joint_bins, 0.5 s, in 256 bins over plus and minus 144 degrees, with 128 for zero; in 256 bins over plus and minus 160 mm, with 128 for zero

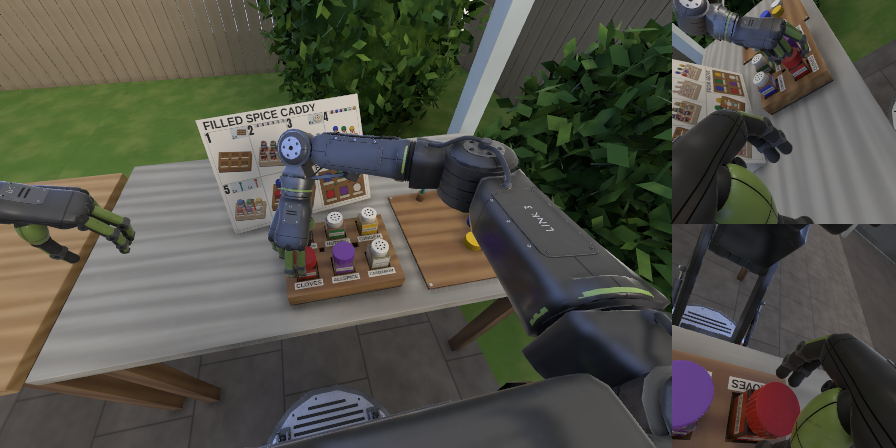R joints 83 13 -92 74 122 -91 -99, 408 -1 100, -1 0 -100, -93 36 1, 60, tips 15 9 124, 24 85 125, 6 84 125, -10 41 66, -21 39 60. L joints 76 76 -64 98 120 -82 -57, 412 334 210, -1 0 -100, -17 99 0, 61, tips 15 -9 125, 24 -85 126, 6 -85 125, -10 -40 66, -21 -39 60. Torso joints 452. Base. Head -11 50. Camera 100 -12 568, 63 -12 -77, -19 -98 0

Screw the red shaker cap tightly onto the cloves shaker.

128 127 128 127 128 126 126 145 128 132 128 128 124 128 128 123 128 128 128 128 128 128 128 128 128 128 128 128 128 128 162 128 128 128 128 128 128 128 128 128 128 128 128 128 128 128 128 128 128 128 128 128
